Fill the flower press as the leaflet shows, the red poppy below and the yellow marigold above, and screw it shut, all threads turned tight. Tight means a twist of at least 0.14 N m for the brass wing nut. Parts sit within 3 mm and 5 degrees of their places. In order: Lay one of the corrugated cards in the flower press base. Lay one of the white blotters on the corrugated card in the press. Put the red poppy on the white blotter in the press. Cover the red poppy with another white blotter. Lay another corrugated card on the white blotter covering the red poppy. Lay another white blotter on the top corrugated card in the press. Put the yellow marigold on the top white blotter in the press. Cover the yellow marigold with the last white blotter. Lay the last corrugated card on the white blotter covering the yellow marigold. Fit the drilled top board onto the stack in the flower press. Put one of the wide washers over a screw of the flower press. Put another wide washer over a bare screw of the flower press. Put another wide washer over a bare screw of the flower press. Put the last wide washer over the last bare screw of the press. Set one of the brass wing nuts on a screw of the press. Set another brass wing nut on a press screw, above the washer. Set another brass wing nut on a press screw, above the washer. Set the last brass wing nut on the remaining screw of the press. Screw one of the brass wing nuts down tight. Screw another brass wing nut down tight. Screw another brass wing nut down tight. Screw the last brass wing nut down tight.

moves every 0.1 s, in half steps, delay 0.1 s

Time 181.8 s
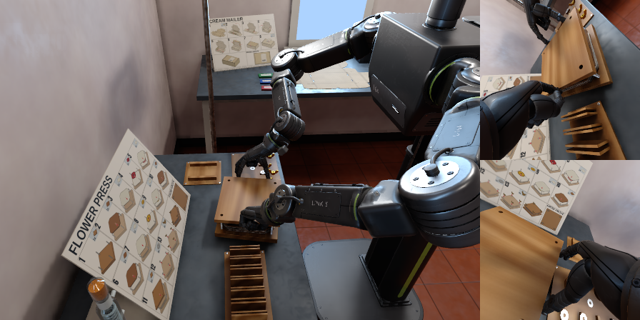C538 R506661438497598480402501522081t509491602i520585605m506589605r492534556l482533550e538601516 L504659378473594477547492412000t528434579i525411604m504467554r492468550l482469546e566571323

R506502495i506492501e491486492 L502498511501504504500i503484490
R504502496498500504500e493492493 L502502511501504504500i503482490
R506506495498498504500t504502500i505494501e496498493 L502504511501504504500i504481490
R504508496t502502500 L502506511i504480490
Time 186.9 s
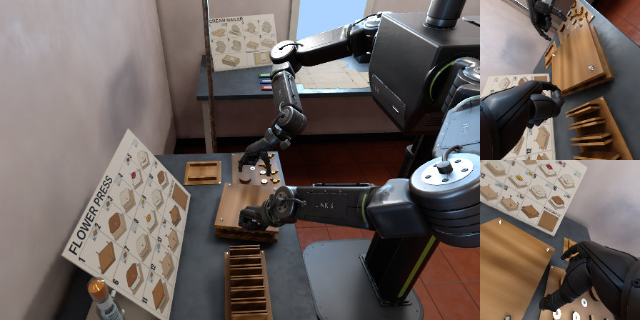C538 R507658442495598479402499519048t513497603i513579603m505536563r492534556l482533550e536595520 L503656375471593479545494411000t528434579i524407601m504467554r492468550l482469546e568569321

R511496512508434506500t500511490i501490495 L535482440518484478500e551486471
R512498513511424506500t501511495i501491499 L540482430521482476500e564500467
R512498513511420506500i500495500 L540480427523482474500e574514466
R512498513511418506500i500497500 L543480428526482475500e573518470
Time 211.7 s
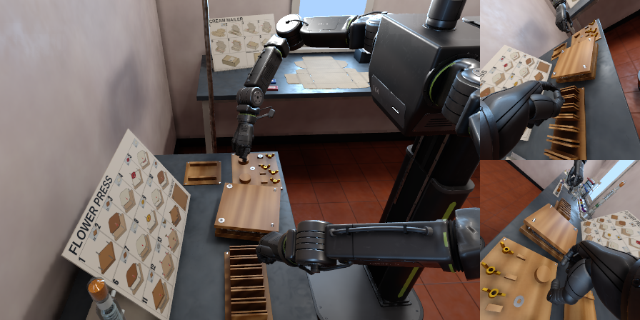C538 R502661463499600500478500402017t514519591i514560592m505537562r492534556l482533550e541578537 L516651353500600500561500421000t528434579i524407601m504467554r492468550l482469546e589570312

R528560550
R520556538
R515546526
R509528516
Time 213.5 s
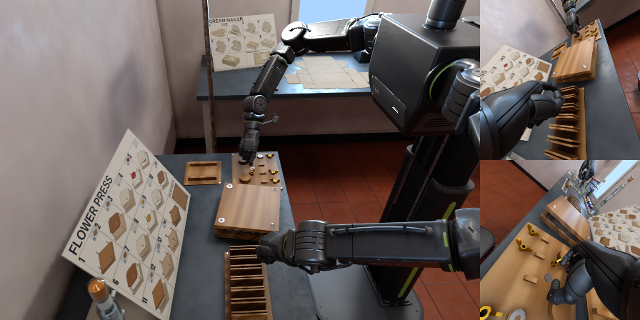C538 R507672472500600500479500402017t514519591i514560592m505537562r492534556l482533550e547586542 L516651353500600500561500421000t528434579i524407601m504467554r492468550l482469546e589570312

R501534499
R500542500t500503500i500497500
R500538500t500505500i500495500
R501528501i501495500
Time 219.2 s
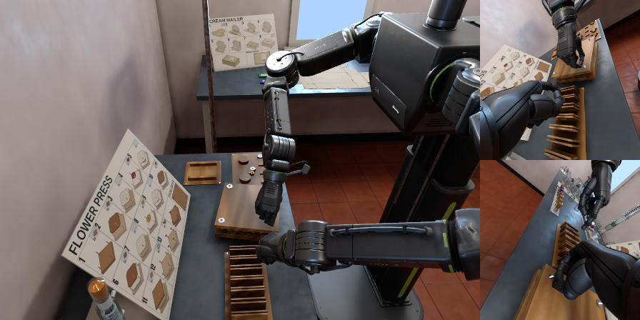C538 R518664394500600500471500404000t515535590i516544591m506537557r492535551l482534546e529593487 L516651353500600500561500421000t528434579i524407601m504467554r492468550l482469546e589570312

R501476507t499489501i498512500m500499503r500499503
R500472516t499485501i498515500m500499503r500499504
R498472531500504500500t499487501m500499503l500500501
R496476549500508500500m500501503l500499503e494482545
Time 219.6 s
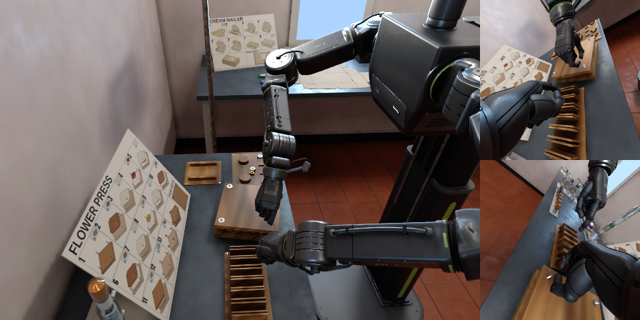C538 R518661395500600500471500404006t514526591i515554591m506536560r492534554l482534547e529591488 L516651353500600500561500421000t528434579i524407601m504467554r492468550l482469546e589570312

R492482569500520500500t500497500e499490562
R489486587501532501500
R486492605503550500500
R486496620504566502500
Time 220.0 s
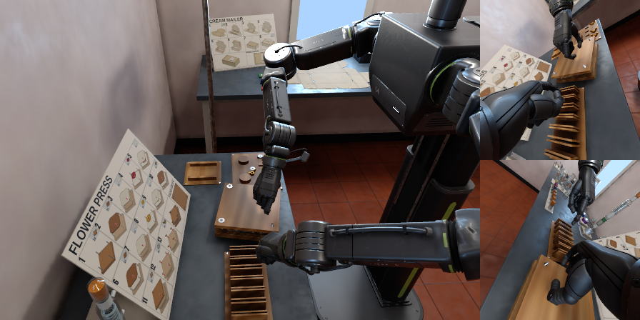C538 R517658404499600500463500407017t514519591i514560591m506537563r492534555l482533550e528590497 L516651353500600500561500421000t528434579i524407601m504467554r492468550l482469546e589570312

R482500631504576502500
R480500635504582504500e538526594
R480500638504584504500e539522586
R482502639504586504500e541518579
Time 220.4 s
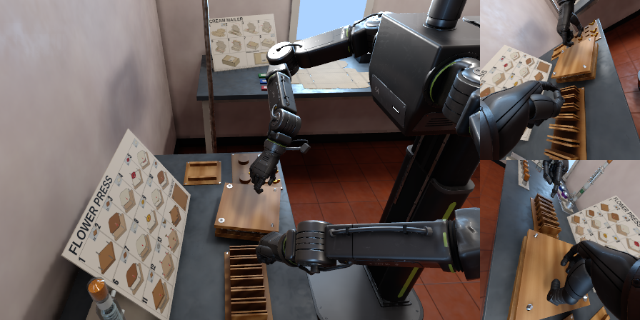C538 R514657423499600502432501427017t514519591i514560591m506537563r492534555l482533550e533594513 L516651353500600500561500421000t528434579i524407601m504467554r492468550l482469546e589570312

R482502639505586503500e540514572
R482502639504586502500e539508565
R482506633504582502500e538506558
R484512627504576502500e531500550
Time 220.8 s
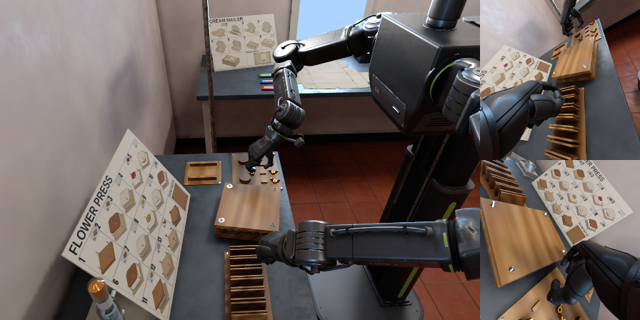C538 R511658445499600504406501465017t514519591i514560591m506537563r492534555l482533550e540596526 L516651353500600500561500421000t528434579i524407601m504467554r492468550l482469546e589570312

R486524611504562502500e527500540
R489538596504548502500e526506533
R491554577504530502500e524510524
R493564562
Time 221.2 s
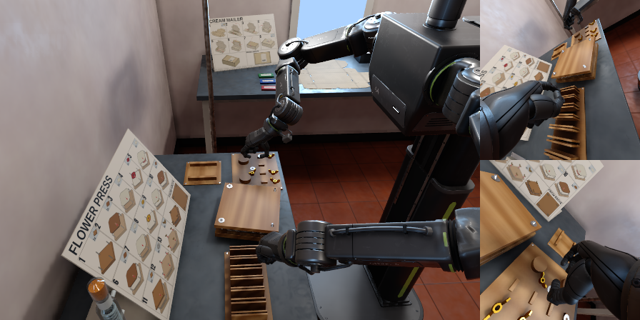C538 R508661463501600506400501501017t514519591i514560591m506537563r492534555l482533550e545597533 L516651353500600500561500421000t528434579i524407601m504467554r492468550l482469546e589570312

R496560546501508501500
R498550534
R499532520
hold
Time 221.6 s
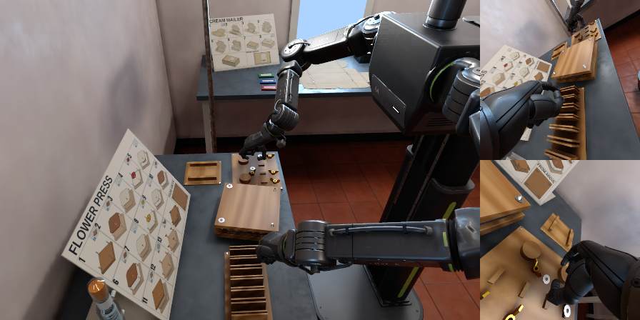C538 R507670472501600507400500509017t514519591i514560591m506537563r492534555l482533550e548599536 L516651353500600500561500421000t528434579i524407601m504467554r492468550l482469546e589570312

hold
hold
hold
hold
hold
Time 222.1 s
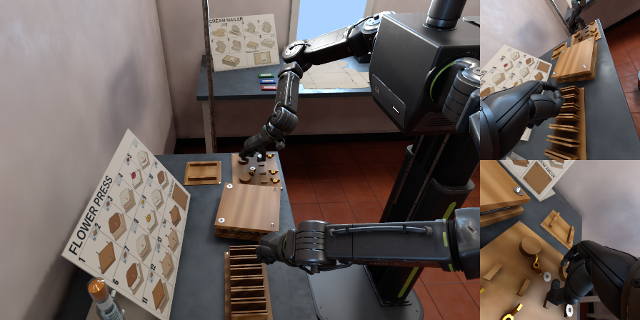C538 R507672473500600507400500509017t514519591i514560591m506537563r492534555l482533550e549600536 L516651353500600500561500421000t528434579i524407601m504467554r492468550l482469546e589570312

R501510501
R503522500
R503536500
R503542500t500503499i500498500
R501538501t501505500i501495501
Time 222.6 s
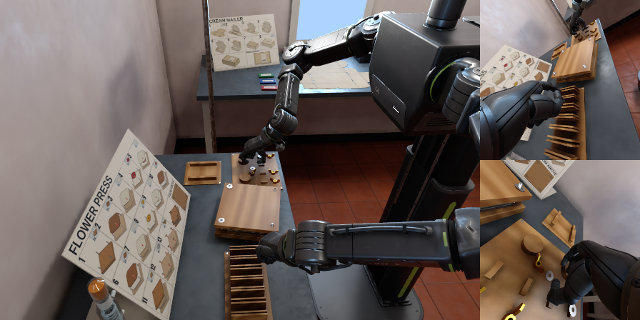C538 R507675473501600507400500509017t514519591i514560591m506537563r492534555l482533550e549601535 L516651353500600500561500421000t528434579i524407601m504467554r492468550l482469546e589570312

R501530501i501495500
Ri500495500
Rt500502500i500495500
R501502501i501495500
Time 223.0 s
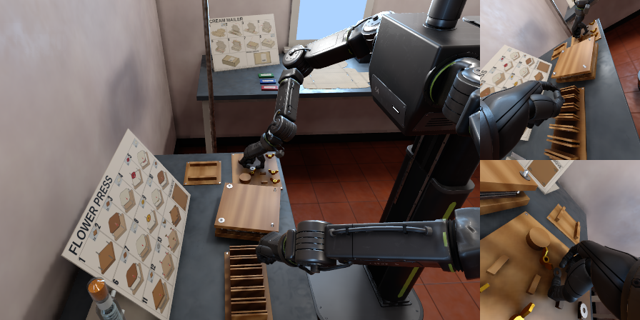C538 R507680473501600507400500509010t515523591i515555592m506537563r492534555l482533550e550604534 L516651353500600500561500421000t528434579i524407601m504467554r492468550l482469546e589570312

Rt500502500i501495500
Ri500497500
Rt500501499i500498499m500500499
Rt500504498i500497498m500500497r500500498l501500498
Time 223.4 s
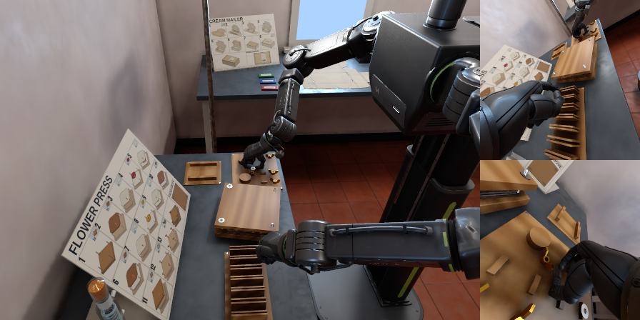C538 R507681473500600507400500509007t514524591i515551592m506537563r492534555l482533550e550604534 L516651353500600500561500421000t528434579i524407601m504467554r492468550l482469546e589570312

hold
Rt501505498i501495499m500500497r500500497
Rm500500497l500500498
Rr500500498
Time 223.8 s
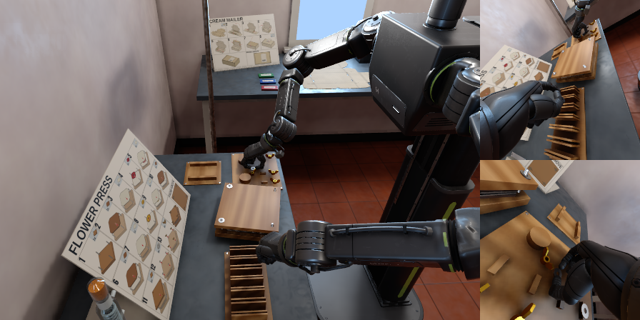C538 R507681473500600507400500509007t514524591i515551591m506537560r492534553l482533548e550604534 L516651353500600500561500421000t528434579i524407601m504467554r492468550l482469546e589570312

Ri501495498m500500497r500500498l500500498
hold
R503496500m500500497r499500498l500501498
R503488500
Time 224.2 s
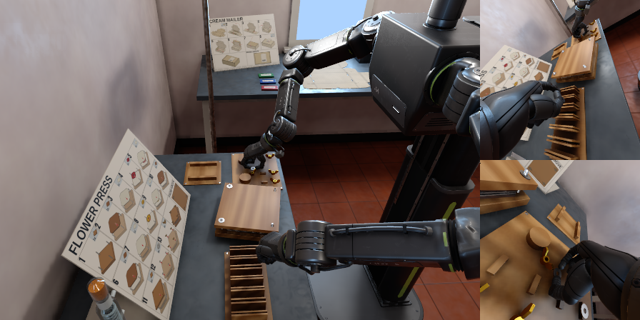C538 R507681473500600507400500509007t515524591i515551592m506537556r492534551l482533546e550604534 L516651353500600500561500421000t528434579i524407601m504467554r492468550l482469546e589570312

R502470496e490482504
R502448490r500501499l500501499
R504422478500498500500
R508404464
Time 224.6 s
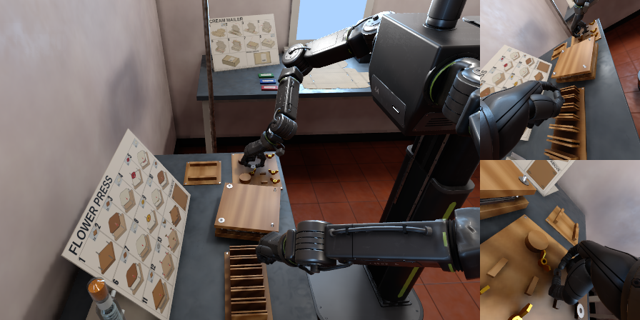C538 R507677472500600507400500509007t515524591i515551592m506537554r491534549l482534544e549602534 L516651353500600500561500421000t528434579i524407601m504467554r492468550l482469546e589570312

R511400443500490500500e460458479
R513412421499482499500e440440460
R517436399499470499500e432442438
R520460381497458497500e438460424
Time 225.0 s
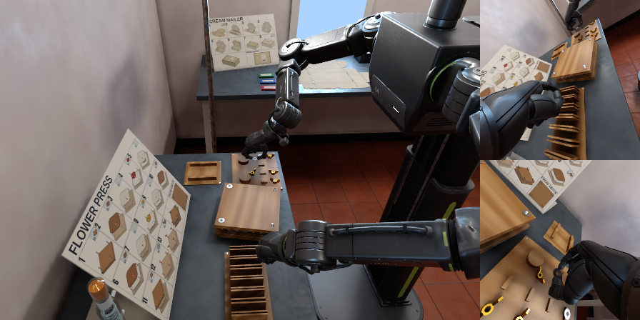C538 R508663464500600506400500505007t515524591i515551592m506537554r492535549l482535544e544596532 L516651353500600500561500421000t528434579i524407601m504467554r492468550l482469546e589570312

R524478364496450498500e447482413
R525490353496444498500e456498405
R526496349494442500500e464504401
R525498347493440498500e469504399
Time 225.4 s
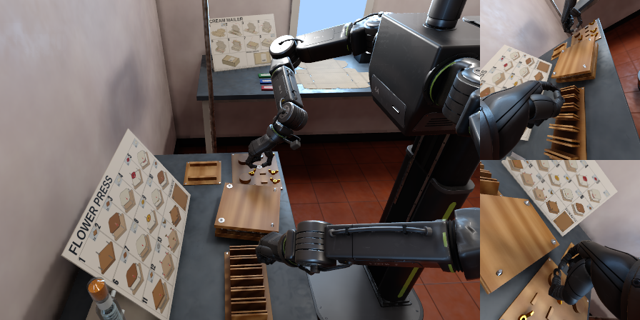C538 R511658444500600505402501480007t515524591i515551592m506537554r492535549l482535544e535591519 L516651353500600500561500421000t528434579i524407601m504467554r492468550l482469546e589570312

R525500347493440498500e475502396
R525502350493442498500e479500395
R523506360494448500500
R522512374494456500500
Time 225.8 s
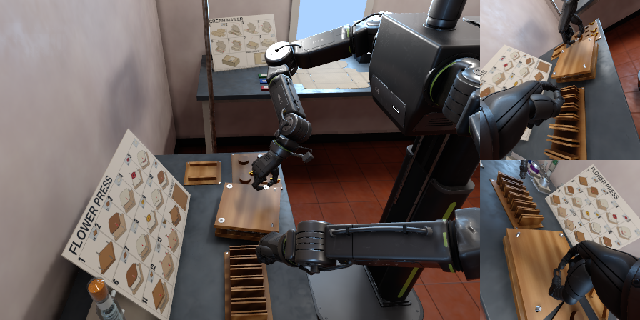C538 R515658419500600503413501450007t515524591i515551592m506537554r492535549l482535544e530592503 L516651353500600500561500421000t528434579i524407601m504467554r492468550l482469546e589570312

R518518393494468500500
R517524413496478498500
R511524437497488500500
R510522457
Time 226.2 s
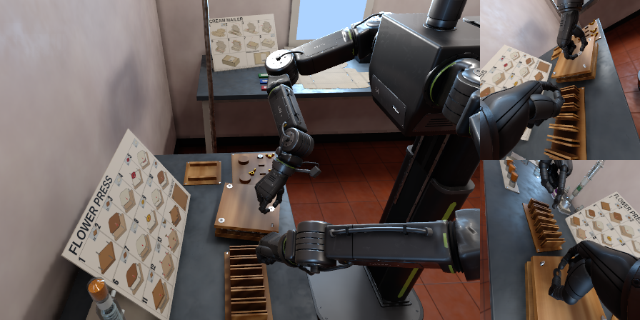C538 R517660401500600501425501434007t515524591i515551592m506537554r492535549l482535544e529594489 L516651353500600500561500421000t528434579i524407601m504467554r492468550l482469546e589570312

R506514476
hold
hold
hold
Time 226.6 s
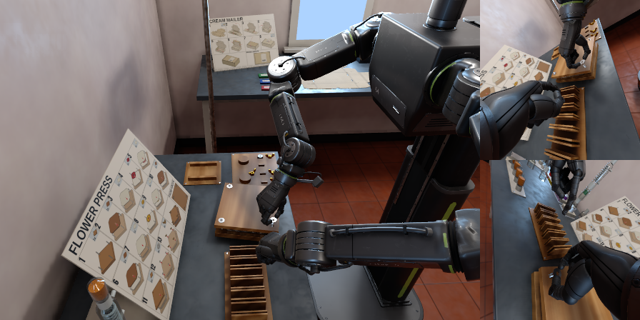C538 R518663395500600500427500432007t515524591i515551592m506537554r492535549l482535544e531596483 L516651353500600500561500421000t528434579i524407601m504467554r492468550l482469546e589570312

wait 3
R501502501
R500504503
R499510501e500498494
R497512500
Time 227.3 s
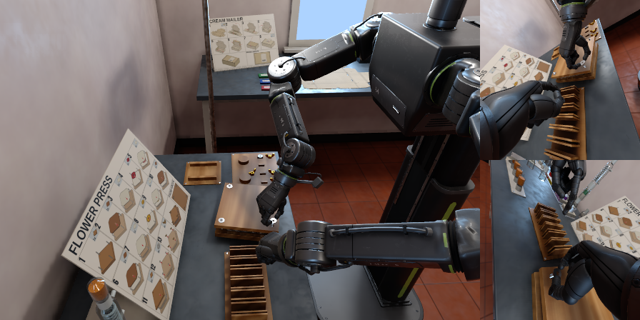C538 R518664395500600500427500432007t515524591i515551592m506537554r492535549l482535544e531596483 L516651353500600500561500421000t528434579i524407601m504467554r492468550l482469546e589570312

R499516499
R500518500
hold
hold
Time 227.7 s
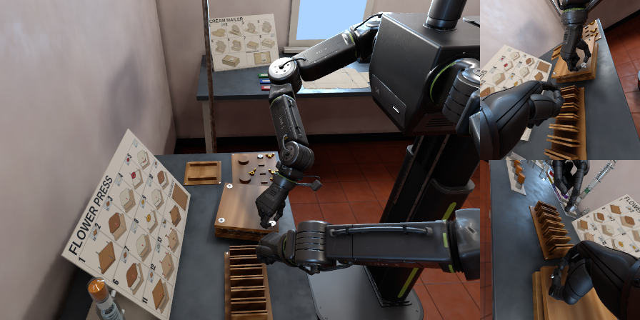C538 R518666394500600500427500432007t515524591i515551592m506537554r492535549l482535544e531597482 L516651353500600500561500421000t528434579i524407601m504467554r492468550l482469546e589570312

hold
hold
hold
R501502501
R501506501t501503499i500497499r500501499
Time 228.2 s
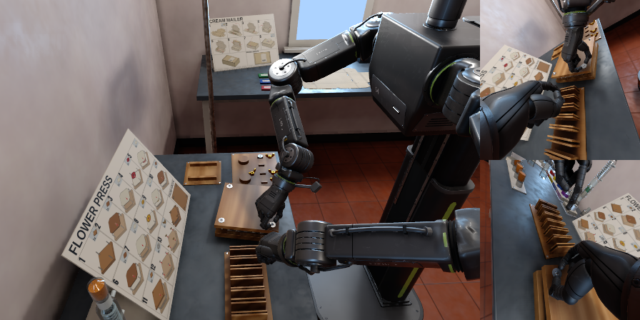C538 R518667395500600500427500432007t515524591i516550592m506537554r492535549l482535544e532597482 L516651353500600500561500421000t528434579i524407601m504467554r492468550l482469546e589570312

Rt500501500i500499500r500501500
R501504501t500499500i500501500r500499500
R501502501t500498500i500502500r500499500
Rt500497500i500503500
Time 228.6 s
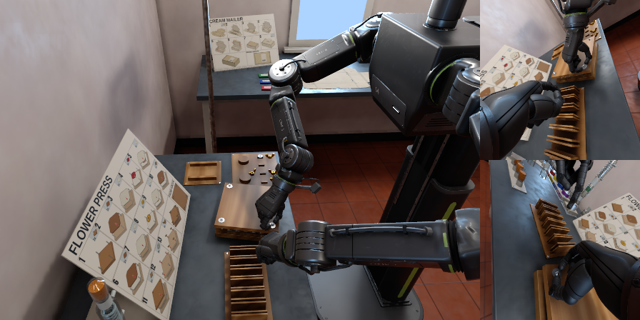C538 R518668395500600500427500432007t515524591i515550592m506537554r492535548l482535544e532598482 L516651353500600500561500421000t528434579i524407601m504467554r492468550l482469546e589570312

Rt499493501i499509500m500500503r500500503l500499502
Rt499495500m500500505l500499503
Rt500498499m500499506l500500503
Rm500500505r500500502l500500502
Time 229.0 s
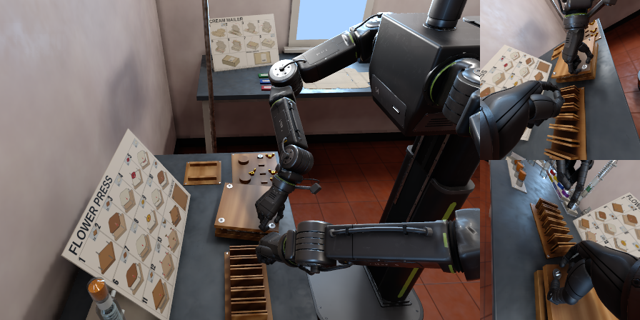C538 R517668394500600500427500432017t514518592i515558592m506537557r492534551l482534546e532598482 L516651353500600500561500421000t528434579i524407601m504467554r492468550l482469546e589570312

hold
Rr500500502l500500501
Rl500500501
R501496501r500500502
R501482501r500500502
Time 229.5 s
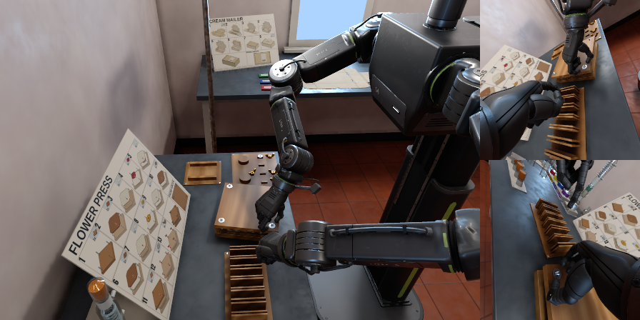C538 R517669394500600500427500432017t514518590i514560592m506537562r492534553l481534548e532598482 L516651353500600500561500421000t528434579i524407601m504467554r492468550l482469546e589570312

R501468501l501499502
R501458501
R504456502l501500501
R503468503l500500501
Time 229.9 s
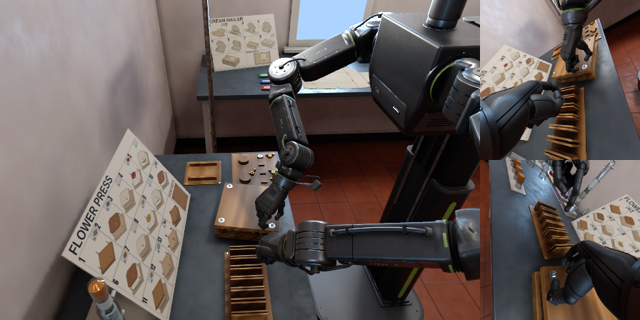C538 R517665394500600500427500432017t514518590i514560592m506537562r492534555l482533550e531596483 L516651353500600500561500421000t528434579i524407601m504467554r492468550l482469546e589570312

hold
R501492501l500499500
hold
hold
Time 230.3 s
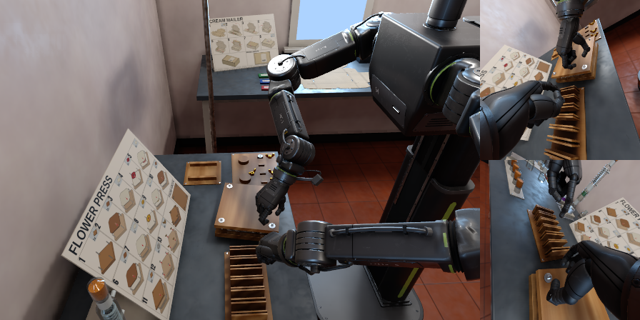C538 R518661395500600500427500432017t514518590i514560592m506537562r492534555l482533550e530595483 L516651353500600500561500421000t528434579i524407601m504467554r492468550l482469546e589570312

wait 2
R501492501
R501486504
R502480509
R502478517
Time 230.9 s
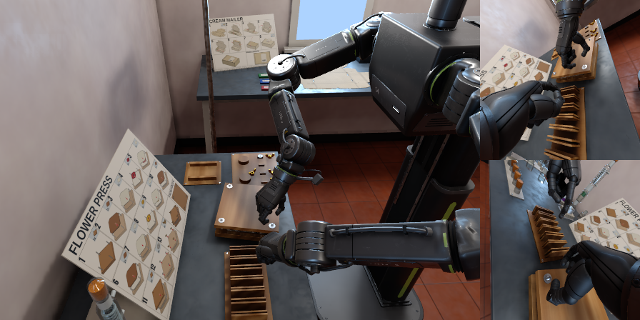C538 R518660394500600500427500432017t514518590i514560592m506537562r492534555l482532550e530594483 L516651353500600500561500421000t528434579i524407601m504467554r492468550l482469546e589570312

R499482533500498500500e491482529
R500486551500496500500e492484545
R498492574500492500500e493482570
R498498598500486500500e496478595
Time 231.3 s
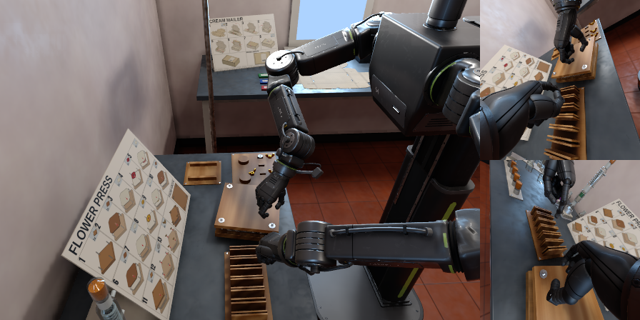C538 R517658398500600500427500431017t514518590i514560592m506537562r492534555l482532550e529592488 L516651353500600500561500421000t528434579i524407601m504467554r492468550l482469546e589570312

R497500623500478500500e501470619
R496500643500472500500e510458638
R496500656500468500500e521450644
R497500663501464499500
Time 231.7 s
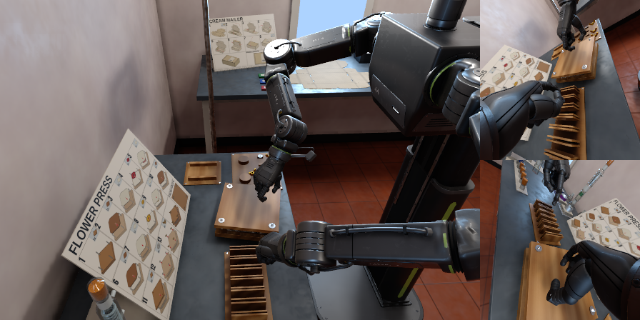C538 R517657415499600500435500424017t514518590i514560592m506537562r492534555l482532550e529588505 L516651353500600500561500421000t528434579i524407601m504467554r492468550l482469546e589570312

R497502666500464497500
R497500666500464497500
R495500667499464499500
R496500661499464499500e543408582
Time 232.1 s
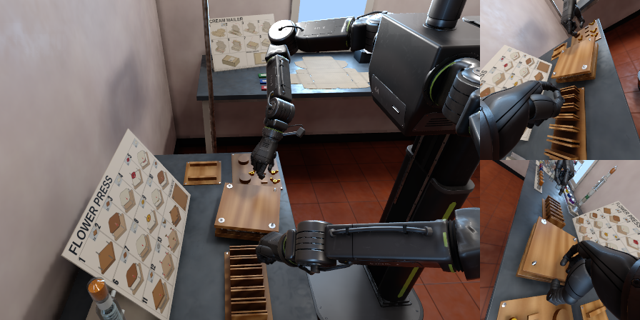C538 R516658441500600500450500413017t514518590i514560592m506537562r492534555l482532550e535579527 L516651353500600500561500421000t528434579i524407601m504467554r492468550l482469546e589570312

R496500634500470500500e531414553 Le497498500
R495500606500478500500e513420518
R495502582500484500500e507434507
R493502570501486501500e520476522
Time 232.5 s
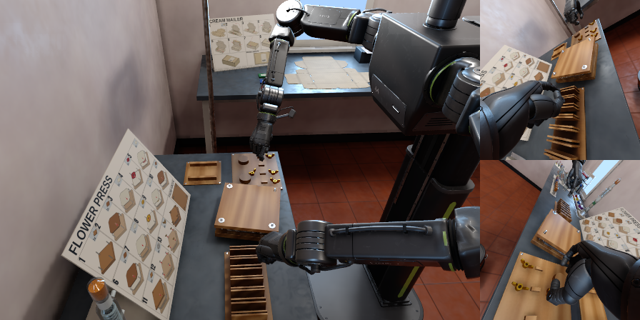C538 R516658463500600500467500406017t514518590i514560592m506537562r492534555l482532550e541566538 L516651353500600500561500421000t528434579i524407601m504467554r492468550l482469546e589570312

R493506570501486501500e542522551
R495518582501486501500e569562572
R500530591500484500500e582584574
R502546587
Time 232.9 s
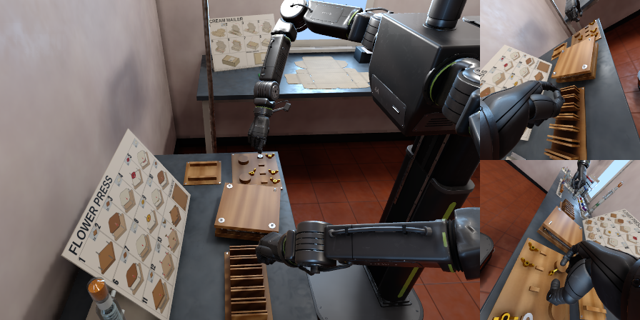C538 R514659474500600500473500404017t514518590i514560592m506537562r492534555l482532550e547566545 L516651353500600500561500421000t528434579i524407601m504467554r492468550l482469546e589570312

R501554574500492500500
R501552552
R501542534
R500526518500498500500
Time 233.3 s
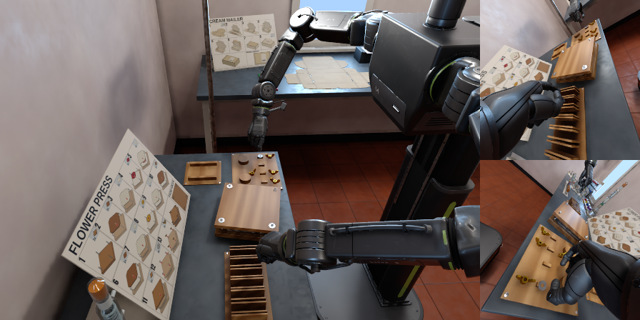C538 R514667486500600500479500402017t514518590i514560592m506537562r492534555l482532550e556577552 L516651353500600500561500421000t528434579i524407601m504467554r492468550l482469546e589570312

hold
hold
hold
hold
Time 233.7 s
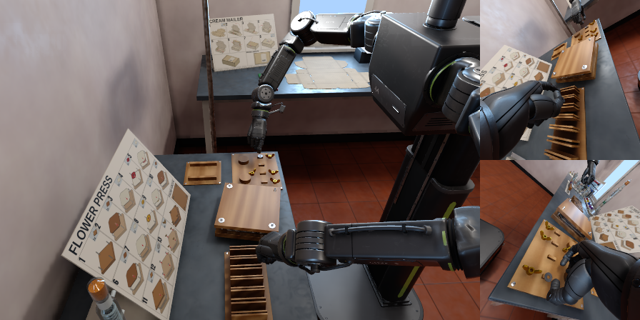C538 R514670488500600500479500402017t514518590i514560592m506537562r492534555l482532550e557579552 L516651353500600500561500421000t528434579i524407601m504467554r492468550l482469546e589570312

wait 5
R501498499
hold
hold
hold
R503510500
R503522500
R503538500
R503546500t500503500i500497500
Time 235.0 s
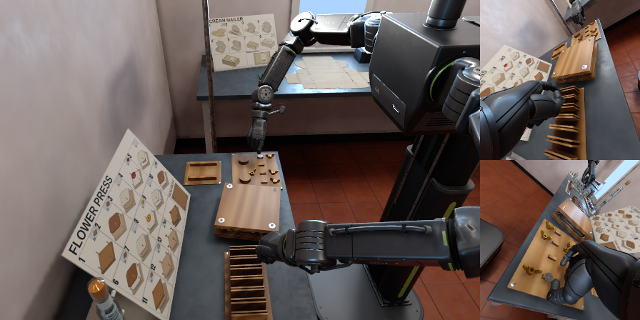C538 R514672488500600500479500402017t514518590i514560592m506537562r492534555l482532550e556580551 L516651353500600500561500421000t528434579i524407601m504467554r492468550l482469546e589570312

R501540499t500505500i500495500
R501530499i500495500
Rt500503500i500495500
R503508500t500502500i501495500
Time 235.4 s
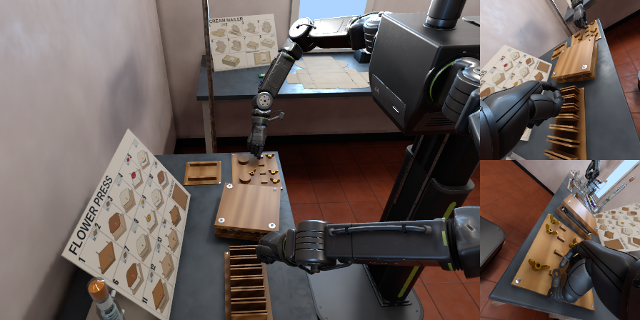C538 R514678488501600500479500402011t514522590i514556592m506537562r492534555l482532550e555584550 L516651353500600500561500421000t528434579i524407601m504467554r492468550l482469546e589570312

Rt500502500i501495500
Rt500502500i501495500
Rt500499499i500499499
Rt500502499i500497498m500500499r500500499l500501499
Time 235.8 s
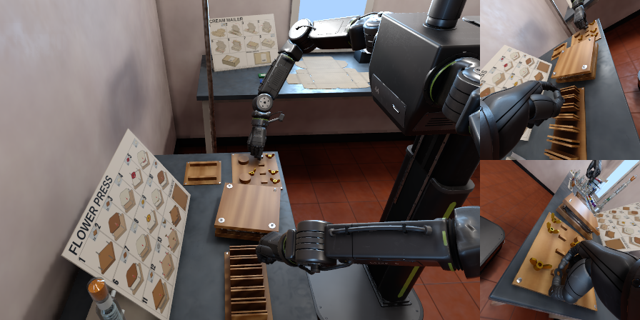C538 R514679488500600500479500402007t514524591i515551592m506537562r492534555l482532550e555585549 L516651353500600500561500421000t528434579i524407601m504467554r492468550l482469546e589570312

Rt500503498i500497497m500500497r500500497l501500498
Rt501504499i501496499
Ri501496499m500500497l501500498
Rm500500497r500500498l500500498
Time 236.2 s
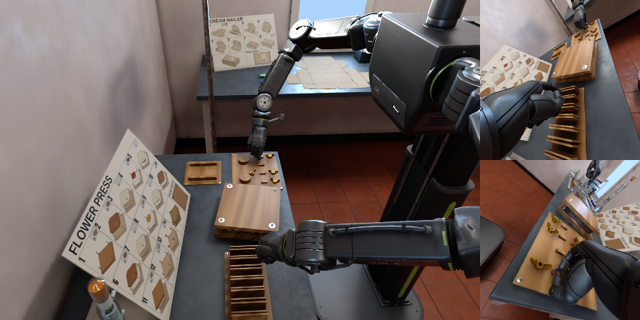C538 R514679488500600500479500402006t514525590i515551591m506537559r492534553l483533548e555585549 L516651353500600500561500421000t528434579i524407601m504467554r492468550l482469546e589570312

Rr500500498l500500498
Rm500500497r500500498l500500498
hold
R503494500r500501498l500501498
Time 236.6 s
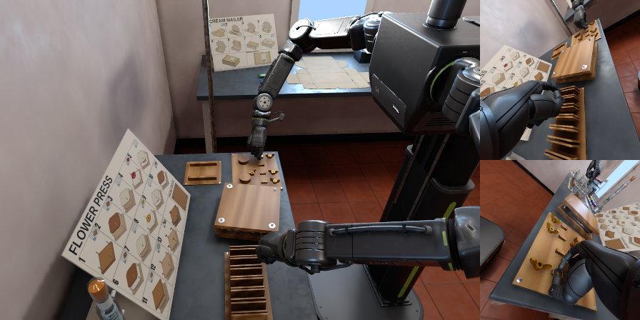C538 R514679488500600500479500402006t515525591i516551592m506537556r492534551l482533546e555585549 L516651353500600500561500421000t528434579i524407601m504467554r492468550l482469546e589570312

R501486499
R503468495
R504446486e497460508
R506422471e494446508
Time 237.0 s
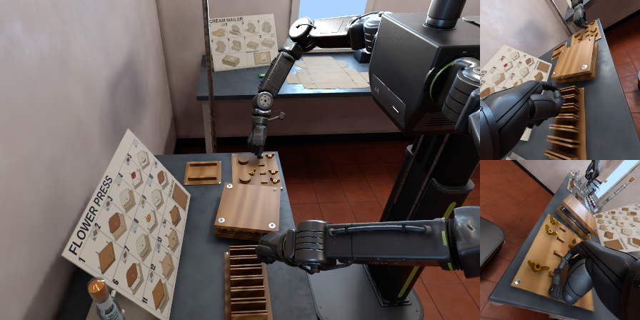C538 R514676488500600500479500402006t515525590i515551592m506537555r492535549l482534544e556584550 L516651353500600500561500421000t528434579i524407601m504467554r492468550l482469546e589570312

R510404454e493442507
R513408430500502500500e482452495
R517422408500504500500e470468481
R520448381500506500500e450486459
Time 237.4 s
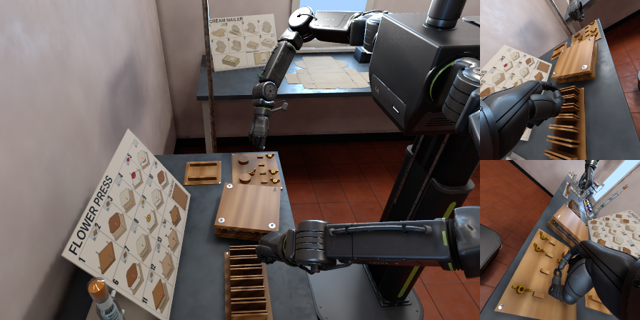C538 R515663480500600500479500402006t515525590i515551592m506537555r492535549l482534544e554575551 L516651353500600500561500421000t528434579i524407601m504467554r492468550l482469546e589570312

R523470363500508500500
R525486350499510501500
R526496346497510500500
R525504353497510500500
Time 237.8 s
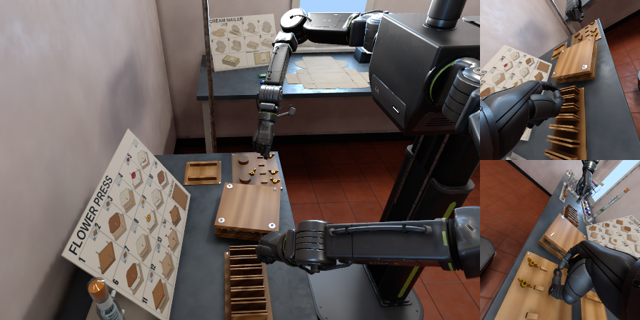C538 R518658459500600501476501403006t515525590i515551592m506537555r492535549l482534544e546575543 L516651353500600500561500421000t528434579i524407601m504467554r492468550l482469546e589570312

R522510365497508500500
R520518386
R517524408499506501500
R514526431499504501500
